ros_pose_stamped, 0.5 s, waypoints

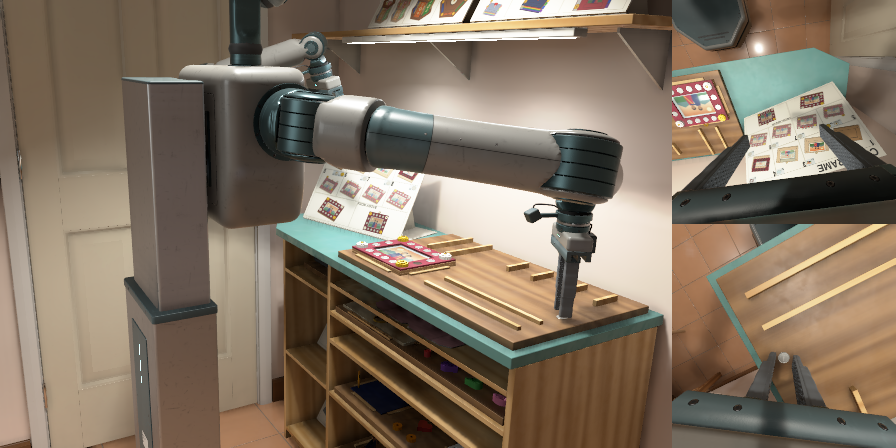R 588 -371 40, 0 0 -100, 57 82 0, 30. L 525 465 314, 30 0 -95, 1 100 0, 128. Base. Camera -429 -1198 524, 48 84 -25, 87 -50 2
right_pose: {position: {x: 0.5878, y: -0.3708, z: 0.0396}, orientation: {x: -0.301, y: -0.953, z: 0.000, w: 0.002}}
right_gripper: {position: 0.0301}
left_pose: {position: {x: 0.5248, y: 0.4645, z: 0.3139}, orientation: {x: 0.003, y: 0.989, z: -0.002, w: 0.150}}
left_gripper: {position: 0.1280}
base: {forward: 0.0000, left: 0.0000, turn_left: 0.000}

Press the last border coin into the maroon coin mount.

right_pose: {position: {x: 0.5878, y: -0.3715, z: 0.0273}, orientation: {x: -0.301, y: -0.953, z: 0.000, w: 0.002}}
left_pose: {position: {x: 0.5247, y: 0.4646, z: 0.3139}, orientation: {x: 0.003, y: 0.989, z: -0.002, w: 0.150}}
base: {forward: 0.0001, left: 0.0001, turn_left: 0.000}
